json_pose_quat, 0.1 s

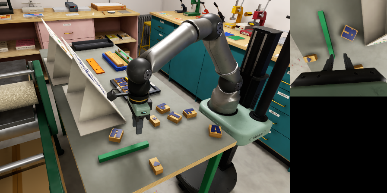R 627 83 75, 0 0 -100, -18 -98 0, 31. Base. Camera 891 556 556, -44 -72 -54, -87 50 5
{"arm": {"position": [0.627, 0.083, 0.075], "rotation": [0.002, 0.996, -0.091, 0.001], "gripper": 0.031}, "base": [0.000, 0.000, 0.000]}

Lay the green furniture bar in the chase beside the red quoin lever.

{"arm": {"position": [0.643, 0.113, 0.057], "rotation": [0.002, 0.999, -0.039, 0.001]}}
